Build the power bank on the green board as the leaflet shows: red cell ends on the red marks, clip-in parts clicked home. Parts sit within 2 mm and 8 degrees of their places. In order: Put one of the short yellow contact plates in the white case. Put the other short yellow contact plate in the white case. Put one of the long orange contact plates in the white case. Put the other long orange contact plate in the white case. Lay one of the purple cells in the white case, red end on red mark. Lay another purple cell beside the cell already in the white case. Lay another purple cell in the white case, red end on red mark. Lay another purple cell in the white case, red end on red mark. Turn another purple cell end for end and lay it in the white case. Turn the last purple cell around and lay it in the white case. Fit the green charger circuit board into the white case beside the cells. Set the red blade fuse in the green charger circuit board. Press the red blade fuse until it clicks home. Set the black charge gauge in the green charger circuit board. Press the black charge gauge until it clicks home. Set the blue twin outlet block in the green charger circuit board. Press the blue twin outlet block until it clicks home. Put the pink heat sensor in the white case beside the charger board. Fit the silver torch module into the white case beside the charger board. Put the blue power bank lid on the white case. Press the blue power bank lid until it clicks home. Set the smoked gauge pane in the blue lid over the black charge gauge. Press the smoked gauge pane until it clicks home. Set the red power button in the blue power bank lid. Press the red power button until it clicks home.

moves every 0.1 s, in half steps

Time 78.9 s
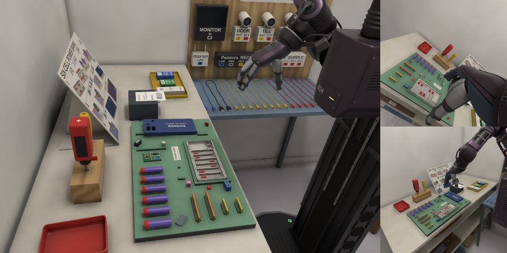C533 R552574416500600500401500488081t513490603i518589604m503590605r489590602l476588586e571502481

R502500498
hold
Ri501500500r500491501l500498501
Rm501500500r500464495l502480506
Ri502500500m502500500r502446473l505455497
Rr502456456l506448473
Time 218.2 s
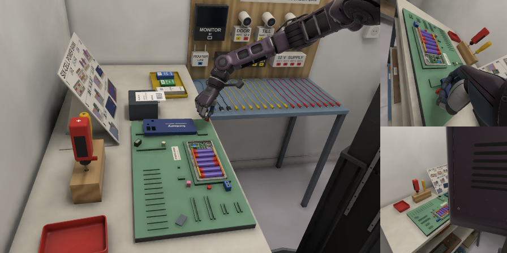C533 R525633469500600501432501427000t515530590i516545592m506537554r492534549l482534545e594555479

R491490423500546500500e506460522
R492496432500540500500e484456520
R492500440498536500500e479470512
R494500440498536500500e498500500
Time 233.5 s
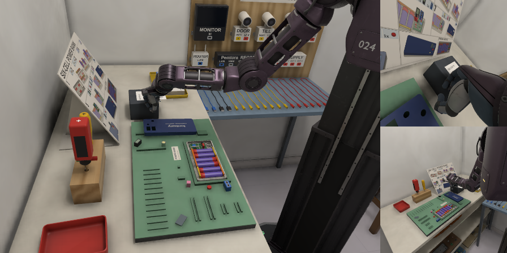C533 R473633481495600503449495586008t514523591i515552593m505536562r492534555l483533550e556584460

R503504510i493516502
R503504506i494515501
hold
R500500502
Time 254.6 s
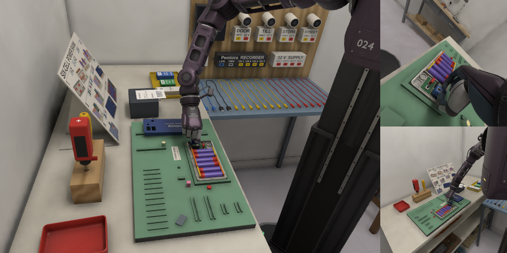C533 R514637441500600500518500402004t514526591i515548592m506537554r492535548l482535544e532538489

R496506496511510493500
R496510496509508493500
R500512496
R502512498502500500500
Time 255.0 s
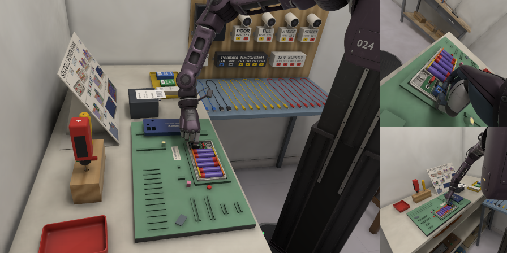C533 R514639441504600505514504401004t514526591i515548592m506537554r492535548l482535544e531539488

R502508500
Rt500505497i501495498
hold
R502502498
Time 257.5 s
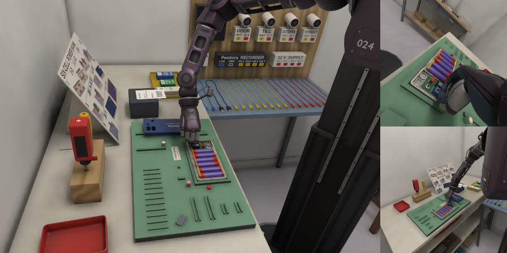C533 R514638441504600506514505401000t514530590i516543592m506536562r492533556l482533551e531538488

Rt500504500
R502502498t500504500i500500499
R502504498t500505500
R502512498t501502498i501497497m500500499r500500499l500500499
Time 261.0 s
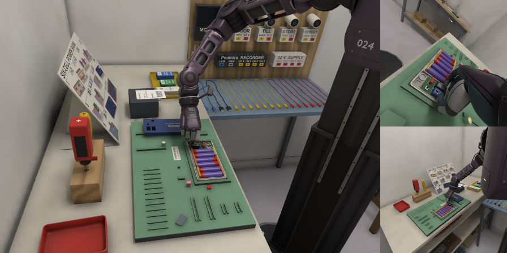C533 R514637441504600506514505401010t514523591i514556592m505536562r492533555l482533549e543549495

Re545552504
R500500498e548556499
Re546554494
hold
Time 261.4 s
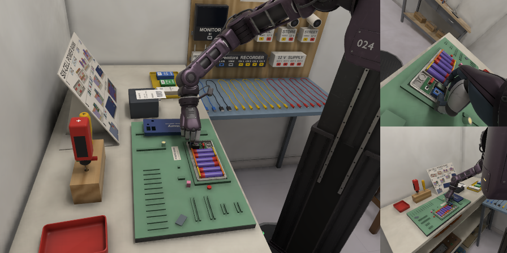C533 R514637441504600505514505401010t514523591i514556592m505536562r492533555l482533549e552559495

hold
hold
R499490488i500499500
R500482474500502500500
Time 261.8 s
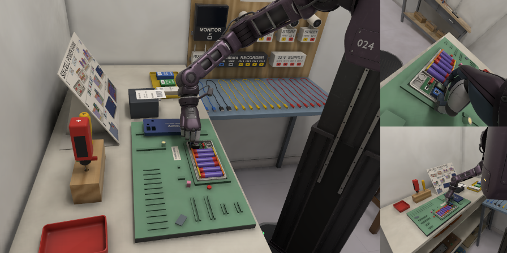C533 R514637441504600506514505401010t514523591i514556592m505536562r492533555l482533549e553560495

R497480448498504502500
R495486424496508502500
R490490398496510502500
R489494383496510502500
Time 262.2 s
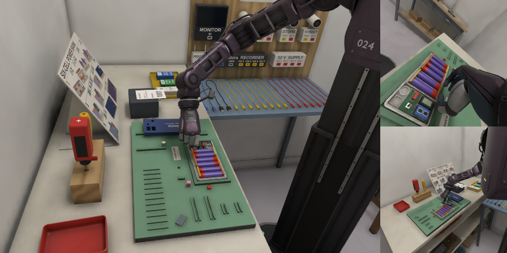C533 R513634428503600504510504401010t514523591i514555592m505536562r492533555l482533549e550563491

R488500373496512504500
R490504376496512504500
R491508388496510504500
R493510406496508504500
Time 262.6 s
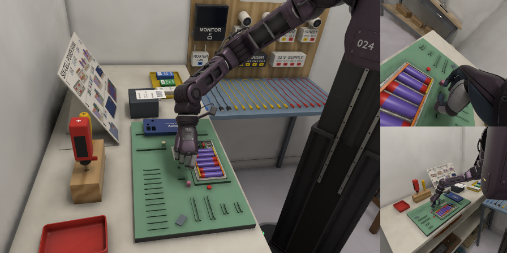C533 R510634405501600502502502400010t514523591i514555592m505536562r492533555l482533549e547571476

R496518434496506502500
R498520456
R500514480
R501504492500502502500
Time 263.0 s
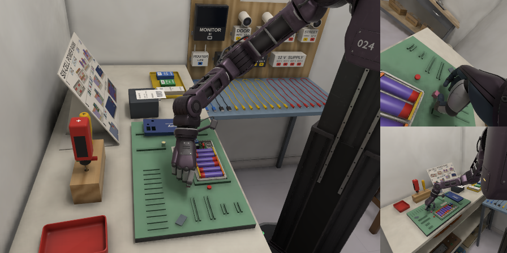C533 R509638395500600500500500400010t514523591i514555592m505536562r492533555l482533549e547575467

hold
hold
hold
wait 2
R500508502500504500500
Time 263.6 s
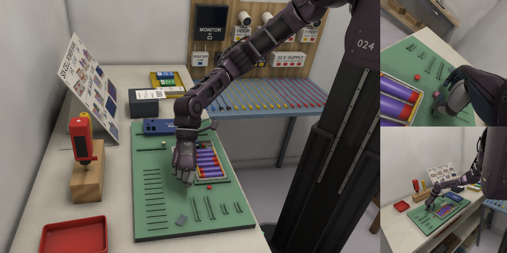C533 R509638395500600500499500400010t514523591i514555592m505536562r492533555l482533549e547576467

R500516504500508498500
R500520502
R502516500t500505500i501495500
R502510498
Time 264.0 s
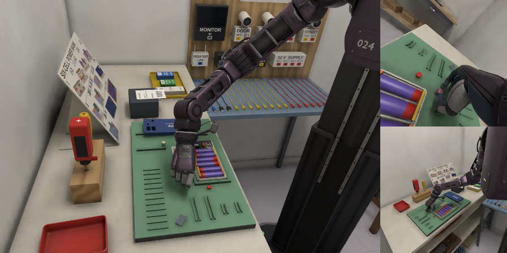C533 R509641395501600500495500400009t515524591i515554592m505536562r492533555l482533549e548577467

R502506500i501495500
Ri500495500
Ri500495500
Rt500501500i500495500
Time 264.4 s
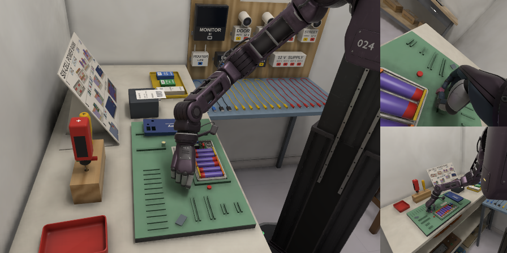C533 R509642395501600500495500400002t514528591i515548592m505536562r492533555l482533549e548577466

R502500498t500500499i500499499
Rt501502497i501497497m500500497r500500498l501500498
hold
Rt501505498i501495498r500500497
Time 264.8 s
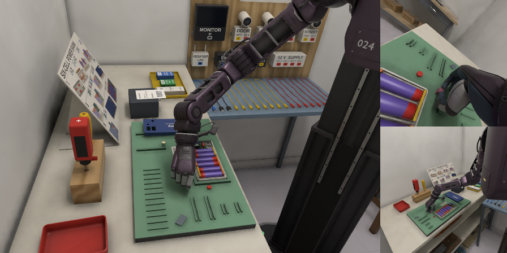C533 R509642395501600500495500400002t515527590i516547591m505537560r492533554l482533548e548577466

R502498500i500496499m500500497l500500498
R502492500t500505499r500500498
R502482500m500500497r500500498l500500498
R500468498m500500497r500500498
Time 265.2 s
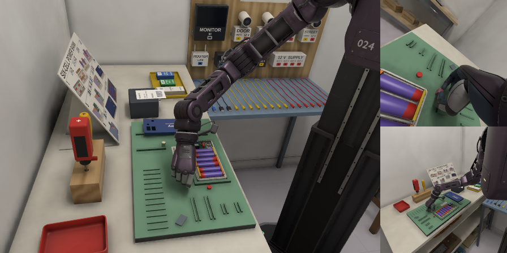C533 R509640395501600500495500400002t515528590i515547592m505537557r492533551l482533546e548576467

R502458500
R505460510
R510468525500496500500i501495498m500501499r500501499l500501499
R519478550498492500500e511480553
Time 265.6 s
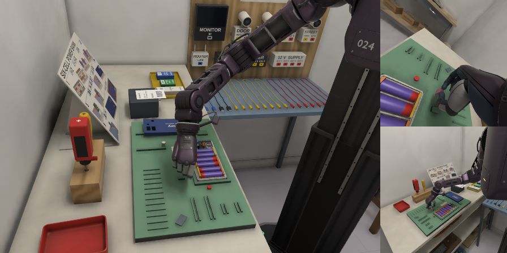C533 R509633397500600500496500400002t515528590i515547592m506537555r492533550l482533545e547574472

R529484576498488500500
R538490605500486500500
R546492622500484500500r499501499
R549498630500482500500
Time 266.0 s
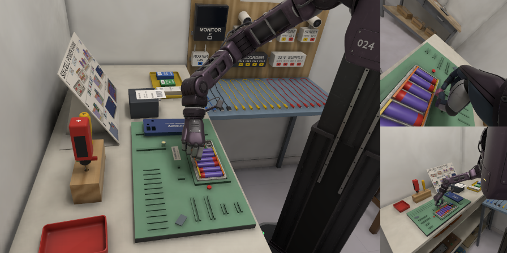C533 R516631415500600500504500400002t515527590i516547592m506538554r492534549l482534544e551566488

R549502630500482500500
R541508615502484500500
R535512597502486498500
R525518568502490498500
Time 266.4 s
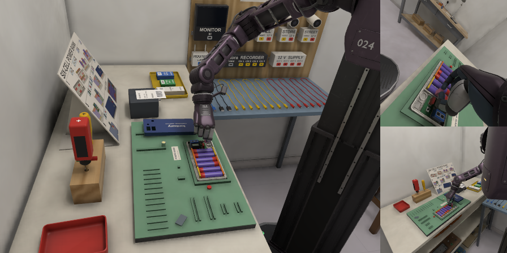C533 R523632436500600499514499401002t515527591i516547592m506538554r491535549l482534544e557555502

R516522545500494500500
R508522519
R505522506502498500500
R502514498
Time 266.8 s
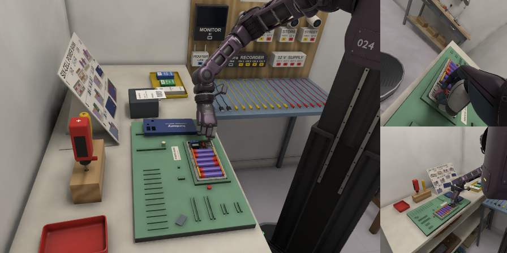C533 R526636444500600499518499402002t515527591i516547592m506538554r491535549l482534544e561556503

hold
hold
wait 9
R500500496
hold
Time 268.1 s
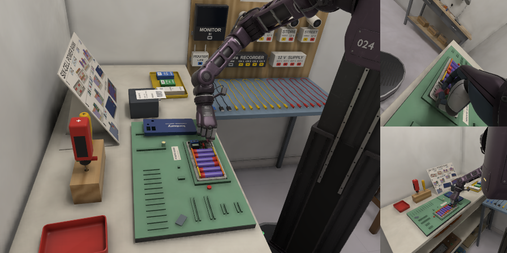C533 R526637444500600500518500402002t515527591i516547592m506538554r491535549l482534544e560557502

hold
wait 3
Rt500504499i501495497r500501499
hold
hold
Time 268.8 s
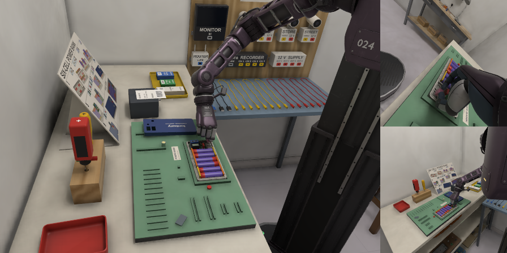C533 R526637444500600500518500402002t515527591i516546592m506538554r491536548l482534544e560557502

R502504498496508496500
R502510498491516493500
R502514498491514493500
R500516498
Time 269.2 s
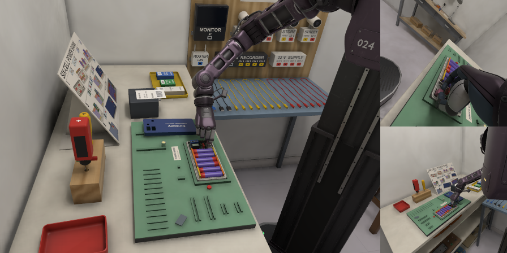C533 R526639444504600495511495401002t515527591i516546592m506538554r491536548l482534544e563559502

R500514498
R502510498
hold
R502502498
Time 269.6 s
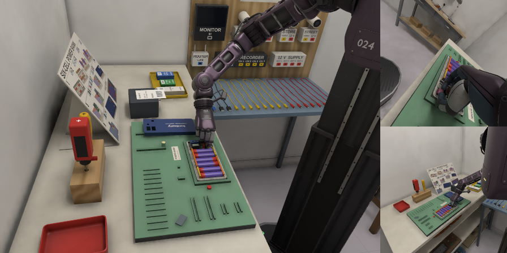C533 R526640444504600495511495401002t514527591i516546592m506538554r491536548l482534544e563561501

hold
hold
hold
hold
hold
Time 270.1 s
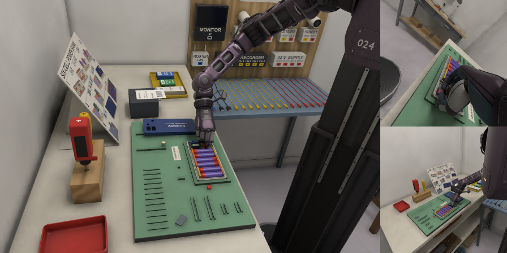C533 R526641444504600495511495401002t514527591i516546592m506538554r491536548l482534544e563561501

Rt500504498i500497498
R500504498t500501499i500499499
Rt500499500i500501500
Rt500496500i500503500
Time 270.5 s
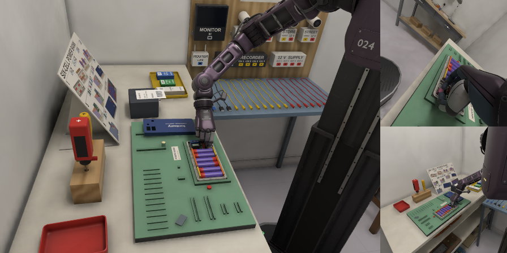C533 R526641444504600495511495401003t514527591i516547592m506538554r491536548l482534544e563561500

Rt500495501i500504500
Rt500496500
Rt500499500i499504500m500500502r500500501l500500501
Rt500501500
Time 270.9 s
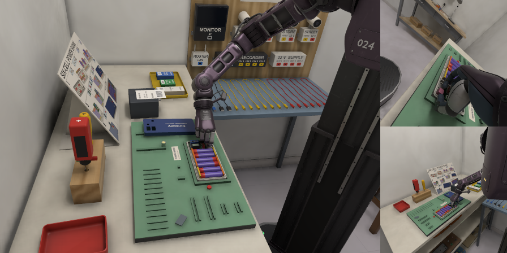C533 R526641444504600495511495401009t514523591i515552592m506538555r491536549l482534545e563561500

R502494498
R502484498i500501500
R502470498t500501500m500499502r500499502l500499502
R500458498m500499504r500499504l501499503
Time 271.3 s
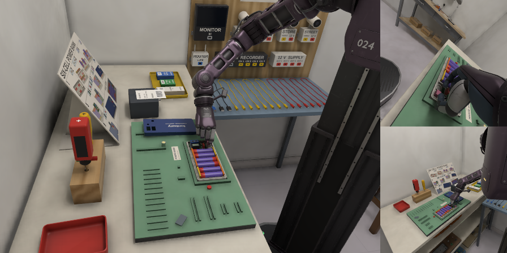C533 R526637444504600495511495401008t514524591i515553592m506537557r491535550l482534546e563559502

R500462498t500501500m500499504r500500503
R500474498m500500504r500500503l501499502
R502488498l500500501
Rl500500502
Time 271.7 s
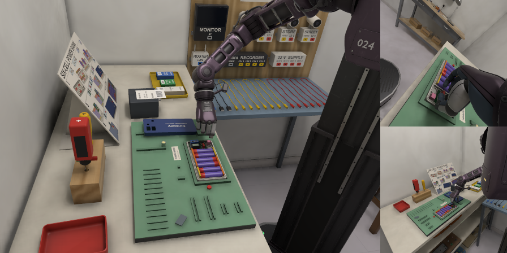C533 R526633444504600495511495401007t514525591i515553592m506537562r492535554l482533549e562556504

Rr500500501
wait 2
Rt500500501i499501502
Rt500494507i498508509r500499501
Rt500482513i498522513
Rt501471512i499530510
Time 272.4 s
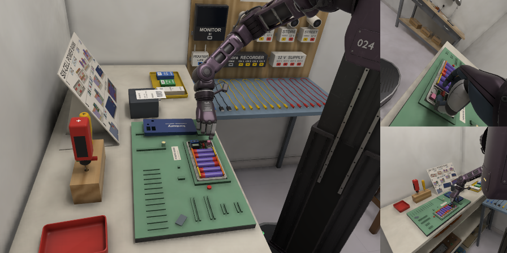C533 R526633444504600495511495401013t514522595i513558598m506537562r492534555l482533550e562555504

Rt499471505i500525503
Rt498481500i500514499
hold
hold
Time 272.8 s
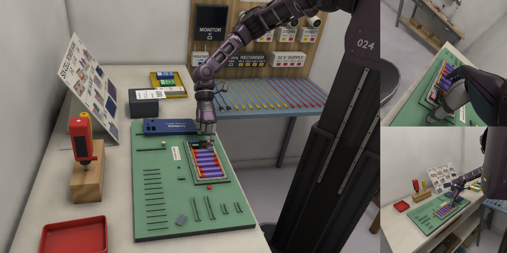C533 R526633444504600495511495401058t513491604i512588604m506537562r492534555l482533550e562555504

hold
R496494498500504500500t500503501i500497501
R490490497500510500500t500516501i500483501
R478488496502516502500t500516501i500484501
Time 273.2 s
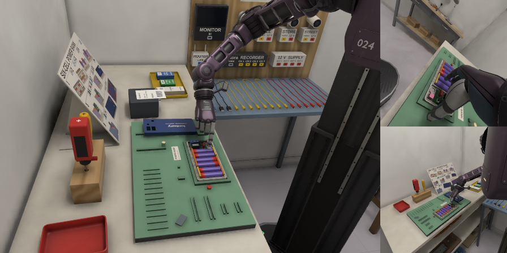C533 R525632444504600495507495400046t513499605i512578606m506537562r492534555l482533550e562555504

R467490495502524502500i500487500
R455490492502532502500t500510500i500488500
R449494491502538502500t500513500i500487500
R445496491502540502500t500513500i500488500
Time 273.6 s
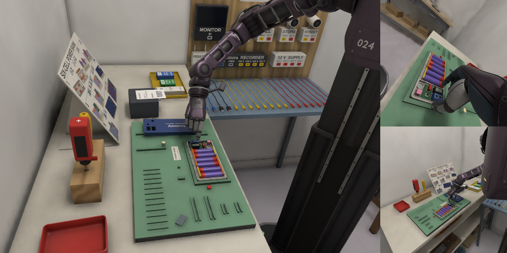C533 R516630443502600496486496401023t513514605i512562605m506537562r492534555l482533550e561554504

R445498491502542502500t500510500i500495500
R445498491502542500500t500498500
R447500491502542500500t500503499i501494499m500500499r500500499l500500499
R445502491502542502500t500503500i500497500m500500501r500500501l501500500
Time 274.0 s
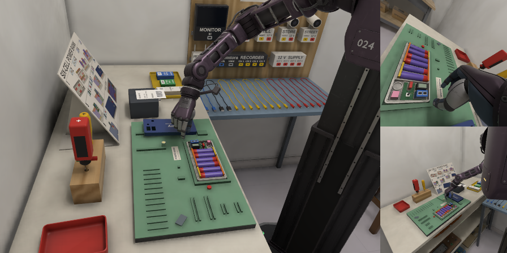C533 R507630442501600497462497407017t513517605i513558605m506537562r492534555l482533550e557555502

R445504491504542502500t500505499i500497499m499500500r500500499l501500500
R445506491504540502500t500502500i500501500m500500501r500500501l500500501
R447508491504540500500t500503499i500497499r500500499l499500500
R451508491502536500500t500499501i500502501r500500501
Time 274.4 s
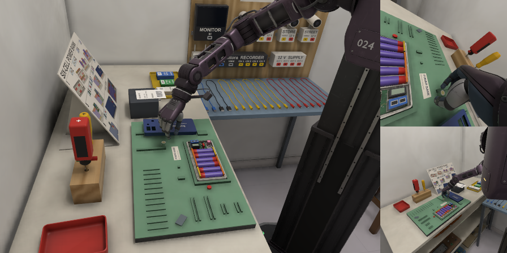C533 R494632440500600499436499423011t513523604i513555604m506537562r492534555l482533550e555559498

R459510494502532500500t500503500i500498500m500500499r500500499l500500499
R473512495502522502500t500506499i501495499m500500497r500500497l501500498
R484512496502514502500t499500500i500501500m499500500r500500501l501500500
R494508497500506500500m500500501r500500501
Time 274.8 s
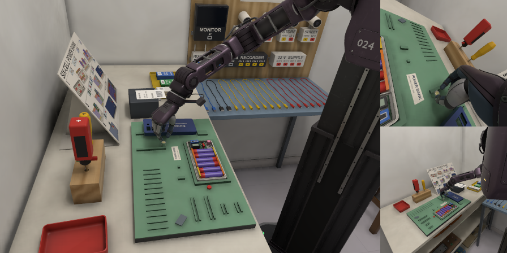C533 R489634440500600500426500432008t513525604i513554605m505536561r492534555l482533549e556565493

Rt500496501i499504501m500500502
hold
hold
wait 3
R500508498
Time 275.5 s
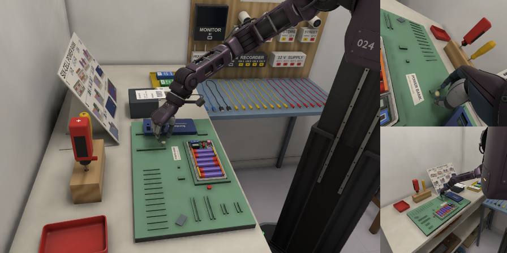C533 R489634440500600499426500433012t513522605i513557605m505537562r492534555l482533550e556565492

R498518498502500502500
R500522498
R500518498t500506500i500495500
R502510500
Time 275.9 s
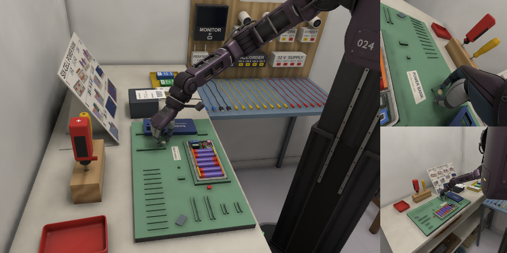C533 R489638440500600500426500433009t513524605i513555605m505537562r492534555l482533550e555567490

R502506498t500506500i501495500
Rt500506500i501495500
Rt500505500i501495500
Rt500503499i500497499
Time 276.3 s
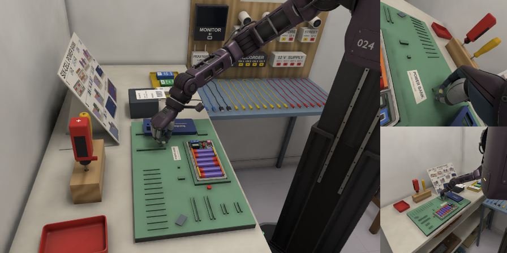C533 R489639440499600500426500433003t512528605i513551606m505537562r492534555l482533550e555567490

Rt501507497i501493497m500500498r500500499l500500499
Rt501510496i501491496m500500497r500500497l500500498
hold
Rt501510497i501491497m500500497l501500498
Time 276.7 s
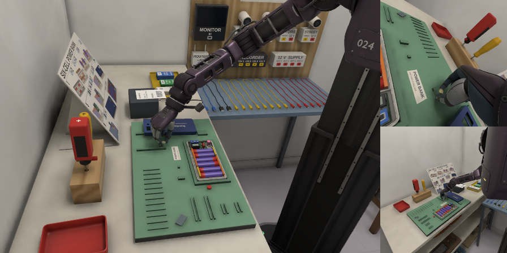C533 R489639440500600500426500433002t513529604i513551605m505537560r492534553l482533548e556567490

Rr500500498l501500498
R502490498m500500497r500500498
R502480498
R500466498m500500497r500500498l500500498
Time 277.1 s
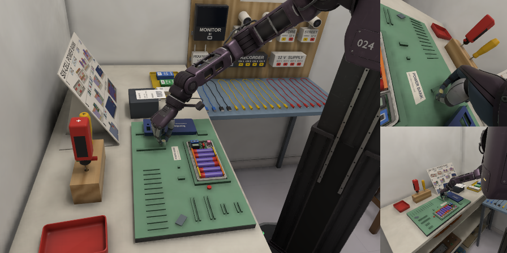C533 R489637440500600500426500433002t513529604i513551605m506537557r492533551l483533546e556567491

R502458500
R510460499
R522472498m500500498r500501498l500501499
R544482498
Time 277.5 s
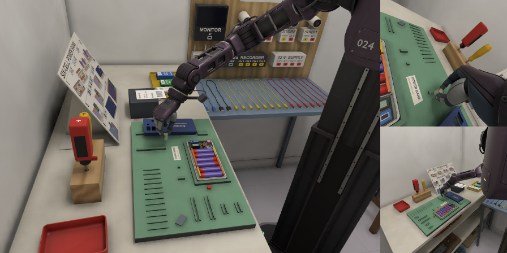C533 R490630440499600500426500433002t513529604i513551605m506537555r492534549l482533544e556564494

R564486498
R586490500m500501499r500501499l500501499
R598494499
R606500500
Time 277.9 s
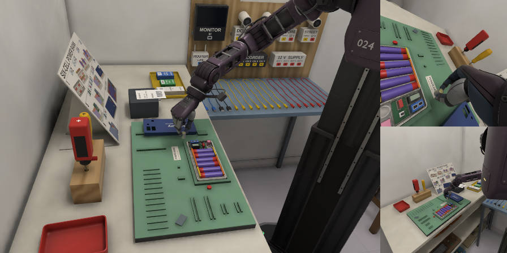C533 R505628440499600500426500433002t513529604i513551605m506538553r492535548l482535543e568564500

R606502498
R594506499r499501499
R578510499
R554516499
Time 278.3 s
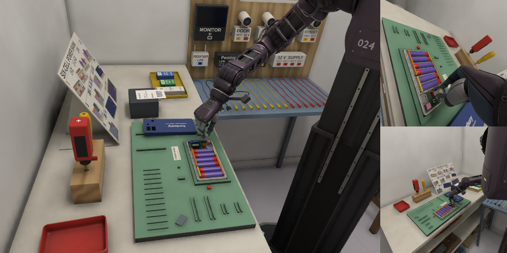C533 R523629440499600500426500433003t513529604i513551605m506538553r491536547l482535543e584566503

R536520497
R518522496
R506522497
hold
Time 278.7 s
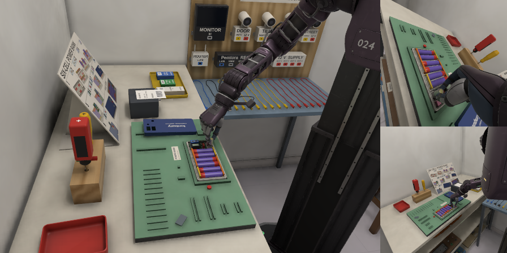C533 R528634440499600500426500433003t513529604i513551605m506538553r491536547l482535543e588568502

R500506498
hold
hold
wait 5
R498504496500500498500
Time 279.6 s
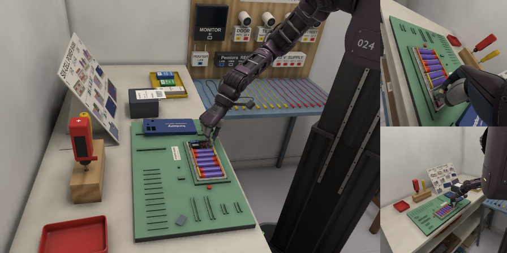C533 R528634440500600500426500433003t513529604i513551605m506538553r491536547l482535543e588568502

R496510496500500496500
R496516498500500496500
R500518498
R502516498
